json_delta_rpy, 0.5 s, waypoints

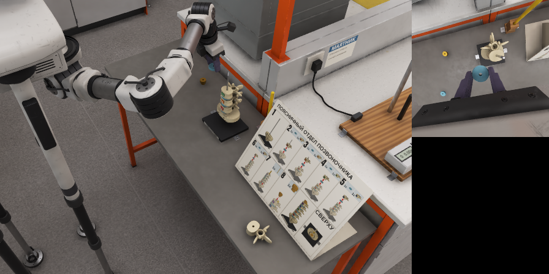R 719 -104 276, 21 1 -98, -1 -100 -1, 36. Base. Camera 80 -1032 1171, 36 55 -75, 84 -54 1

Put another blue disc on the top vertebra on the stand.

{"arm": {"position": {"x": -12.9, "y": -27.9, "z": 22.2}, "rotation": {"roll": -0.4, "pitch": 0.3, "yaw": 1.0}, "grip": 0.30}, "base": {"forward": -0.2, "left": 0.5, "turn_left": 0.0}}
